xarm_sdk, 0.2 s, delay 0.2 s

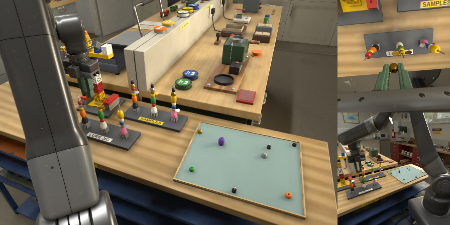R 393 424 197, 0 -1 -100, 24 -97 1, 17. Base. Camera -19 -256 624, 64 50 -58, 60 -80 -3
arm.set_servo_cartesian([393.3, 424.3, 196.5, 179.5, 0.2, 13.8])
arm.set_gripper_position(131)
base.move(0.0, 0.0, 0.0)

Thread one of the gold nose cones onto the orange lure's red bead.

arm.set_servo_cartesian([390.7, 490.6, 196.1, 179.9, 0.2, 13.8])
arm.set_gripper_position(93)
